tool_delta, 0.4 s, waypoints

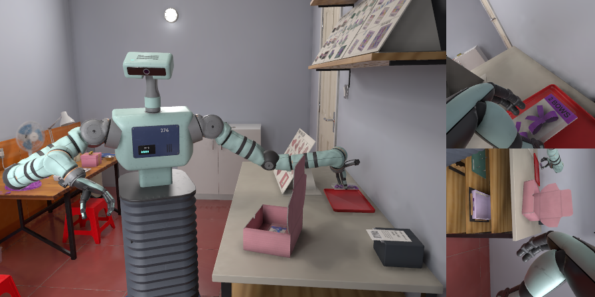R -385 400 1002, 17 84 -51, 95 0 33, 56, tips 13 5 105, 18 73 105, 4 74 105. L 555 508 1586, 32 95 3, -6 5 -100, 51, tips 13 -7 105, 18 -70 106, 3 -70 106. Base. Camera 573, 0 20 98, 100 2 0

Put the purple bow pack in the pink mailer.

R500500500500500500501t500500500i500500500m500500500 L466553465485502547485t501480498i500513499m500508499 B500500500
